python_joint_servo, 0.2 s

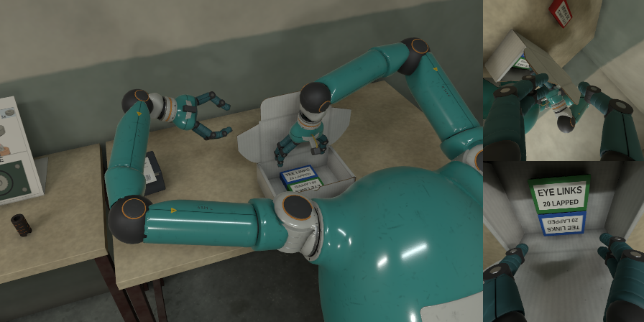R joints 151 32 -78 108 104 -89 19, 377 91 105, 29 0 -96, 1 100 1, 110, tips 0 -65 146, 12 63 147, -12 63 147. L joints 129 114 -81 100 -15 77 -26, 444 283 233, 9 -89 -45, 69 -27 67, 45, tips 0 32 146, 12 -31 147, -12 -31 147. Torso joints 321. Base. Camera -431 458 837, 74 -18 -65, -28 -96 -6
right.servo_j([2.631, 0.560, -1.367, 1.883, 1.815, -1.550, 0.336])
right.gripper.move(0.110)
right.move_thumb(0.000, -0.065, 0.146)
right.move_index(0.012, 0.063, 0.147)
right.move_middle(-0.012, 0.063, 0.147)
left.servo_j([2.252, 1.994, -1.415, 1.745, -0.267, 1.351, -0.449])
left.gripper.move(0.045)
left.move_thumb(0.000, 0.032, 0.146)
left.move_index(0.012, -0.031, 0.147)
left.move_middle(-0.012, -0.031, 0.147)
torso.move(0.321)
base.move(0.000, 0.000, 0.000)

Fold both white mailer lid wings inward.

right.servo_j([2.655, 0.566, -1.355, 1.860, 1.846, -1.567, 0.315])
right.move_thumb(0.000, -0.064, 0.146)
right.move_middle(-0.012, 0.064, 0.147)
left.servo_j([2.249, 1.993, -1.418, 1.746, -0.267, 1.350, -0.451])
left.gripper.move(0.046)
torso.move(0.322)
